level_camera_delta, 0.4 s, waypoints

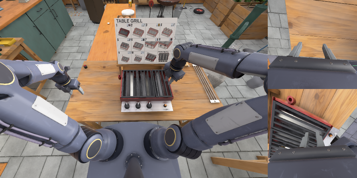R 223 491 365, 0 100 0, 52 0 -86, 22. L -385 553 314, 0 100 0, 100 0 2, 68. Base. Camera 1504, 0 85 53, 100 0 0

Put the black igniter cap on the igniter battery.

R500500500500500500500 L500500500500500500500 B500558500
